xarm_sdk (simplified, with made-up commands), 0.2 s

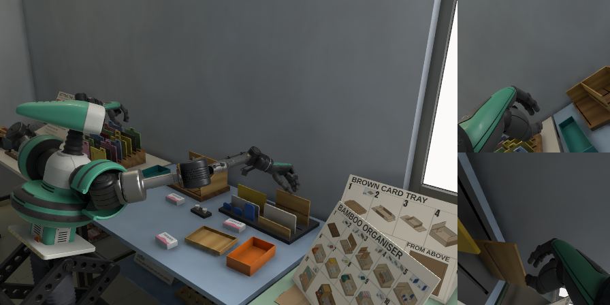R 760 -505 909, 4 -72 -69, 100 2 4, 20, tips 15 30 125, 24 64 126, 6 65 125, -10 40 66, -22 39 59. L 495 270 1097, 49 0 -87, -87 0 -49, 19, tips 15 -30 125, 23 -63 126, 7 -64 125, -10 -41 65, -22 -39 60. Base. Camera -561 -1324 1605, 71 62 -33, 67 -75 1
right.set_servo_cartesian([760.1, -504.8, 909.0, 176.4, 46.1, 88.3])
right.set_gripper_position(176)
right.move_thumb(14.6, 29.6, 124.7)
right.move_index(23.9, 64.3, 125.7)
right.move_middle(6.4, 64.7, 125.2)
right.move_ring(-10.1, 40.0, 65.8)
right.move_little(-21.8, 38.8, 59.4)
left.set_servo_cartesian([495.4, 269.6, 1096.7, -150.8, 0.3, -89.9])
left.set_gripper_position(166)
left.move_thumb(15.0, -29.8, 124.7)
left.move_index(23.3, -63.3, 125.5)
left.move_middle(6.5, -63.8, 125.4)
left.move_ring(-9.6, -40.7, 65.5)
left.move_little(-21.7, -38.9, 59.7)
base.move(0.0, 0.0, 0.0)

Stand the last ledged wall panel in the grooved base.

right.set_servo_cartesian([757.7, -509.4, 892.4, 176.2, 45.9, 88.2])
right.set_gripper_position(174)
right.move_middle(6.4, 64.4, 125.9)
right.move_ring(-10.2, 40.0, 65.8)
right.move_little(-21.3, 39.3, 59.1)
left.set_servo_cartesian([495.6, 269.3, 1096.9, -150.8, 0.3, -89.9])
left.set_gripper_position(167)
left.move_thumb(15.2, -29.9, 124.7)
left.move_index(23.3, -63.7, 124.9)
left.move_middle(6.5, -64.2, 125.4)
left.move_ring(-9.6, -40.8, 65.5)
left.move_little(-21.6, -38.8, 59.7)
